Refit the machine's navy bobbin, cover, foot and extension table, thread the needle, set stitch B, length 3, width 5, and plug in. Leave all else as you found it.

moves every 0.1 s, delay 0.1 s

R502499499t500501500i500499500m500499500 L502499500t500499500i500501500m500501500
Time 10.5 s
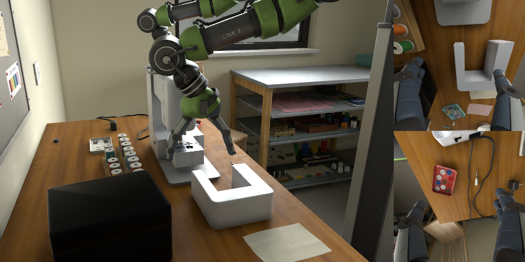C520 R474564555500600500401500485126t500425646i512574647m488574647e538480539 L500579422500600500599500515126t500575645i512426647m488426647e561485420

R498498499499503503500t500509500i500491500m500491500 L498496500502498503500t500491500i500509500m500509500
R492496499498507509500t500512500i500488500m500488500 L492492500506495507500t500488500i500512500m500512500
R485489500496513517500t500511499i500489499m500489499 L484482500511490513500t500489500i500511500m500511500
R478481500493520525500t500510499i500490499m500490499 L476471500515485520500t500489500i500511500m500511500
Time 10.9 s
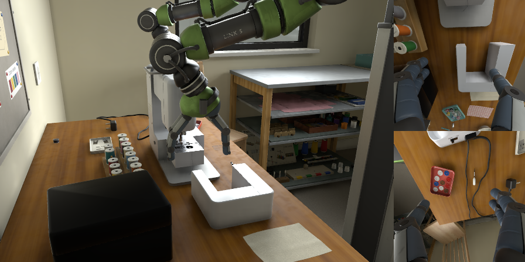C520 R473564555498600499401497487115t500433646i512565647m488565647e539481540 L499578422498600502599502517116t500567646i512434647m488434647e562486419

R478468498490527531500t500511500i500489500m500489500 L472458501518480527500t500489500i500511500m500511500
R481454496487532534500t500507501i500495501m500495501 L470445501519476532500t500496500i500503500m500503500
R491440490483535534500t500521500i500484501m500484501 L474433501520473534500t500481500i500514500m500514500
R503430483480534532500t500504500i500497500m500497500 L481425500520471534500t500498500i500502500m500502500
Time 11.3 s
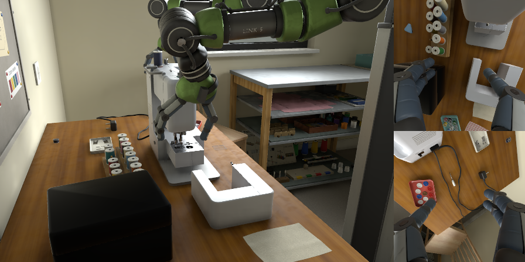C520 R465554554463593496408465518089t500447646i512553647m488553647e551490541 L489565423467593517588523541092t500555646i512446647m488446647e575494416

R515426473477531529500t500516498i500487499m500487499 L490421498520470531500t500483499i500514500m500514500
R524426464475527526500t500492499i500505499m500505499 L498419496520471528500t500505499i500497499m500497499
R529430456474523523500t500492500 L507419493520472525500
R533435450473519520500i500507500m500507500 L515420491521472523500
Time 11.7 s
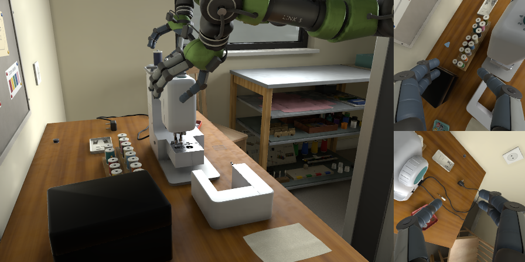C520 R466534548437578494431449552069t500458645i512544647m488544647e571500538 L484544423437576519564536568071t500543646i512455647m488455647e593502415

R535439446472515517500 L522422489521474520500t500504500i500497500m500497500
R537442443471512515500 L528424487522475518500
R538444443470510514500 L533426486522477516500
R538445443469509512500 L538429485522478515500
